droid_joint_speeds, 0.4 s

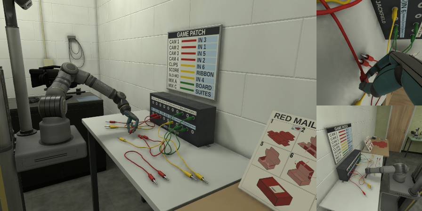R joints -69 55 -62 109 -3 47 50, 437 -18 37, -40 -43 -81, 73 -68 -1, 2, tips 12 28 104, 13 50 105, 6 37 57. Torso joints 533. Base. Camera -21 -1065 459, 50 83 -24, 86 -51 1

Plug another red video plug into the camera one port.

[-0.30, -0.58, -0.26, 0.16, -0.37, -0.32, -0.53, 1.00, -0.001, -0.019, 0.008, -0.003, 0.019, 0.009, 0.000, 0.000, -0.007, 0.000, 0.000, 0.000, 0.000]
